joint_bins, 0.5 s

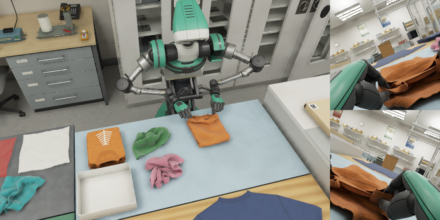R joints 39 55 -49 134 -15 -46 83, 538 -74 838, 59 38 -71, 75 7 66, 0, tips 17 43 122, 16 57 125, 6 45 63, -10 43 56, -22 42 51. L joints 96 56 -110 137 -18 -75 117, 525 79 835, 65 -26 -71, -75 -8 -66, 0, tips 12 -41 123, 17 -54 125, 7 -45 62, -10 -43 56, -22 -41 51. Torso joints 134. Base. Camera 1625 -441 2077, -69 13 -71, 19 98 -1

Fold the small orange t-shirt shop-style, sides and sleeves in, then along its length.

124 127 128 125 124 131 131 0 128 128 128 128 128 128 128 128 128 128 128 128 128 128 128 124 126 127 125 125 129 129 0 128 128 128 128 128 128 128 128 128 128 128 128 128 128 128 128 128 128 128
